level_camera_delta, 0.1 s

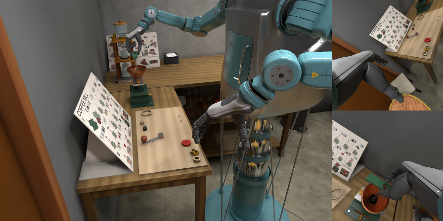R -186 298 1283, 2 97 -24, -99 -1 -14, 10, tips 15 29 124, 15 64 125, 6 44 63. L 121 347 498, 0 100 0, 93 0 -36, 96, tips 15 12 123, 21 -106 124, 4 -106 125. Base. Camera 588, -2 46 89, 100 5 0

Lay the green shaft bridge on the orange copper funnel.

R500503500500499499490t501512496i502488496m500500500
